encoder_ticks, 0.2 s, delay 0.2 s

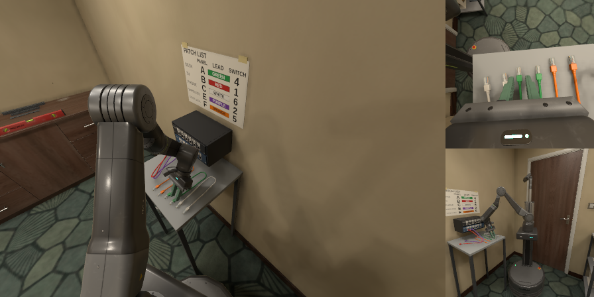R joints 68 55 83 22 67 30, 233 -394 29, 18 46 -87, 93 -37 0, 24. Torso joints 520. Base. Head -67 42. Camera -138 -80 718, 29 -69 -67, -92 -38 0
2825,2669,2994,2297,2805,2394,24,520,0,0,2048,1281,2525

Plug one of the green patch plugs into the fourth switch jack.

2818,2680,3004,2304,2783,2390,24,520,0,0,2048,1281,2525
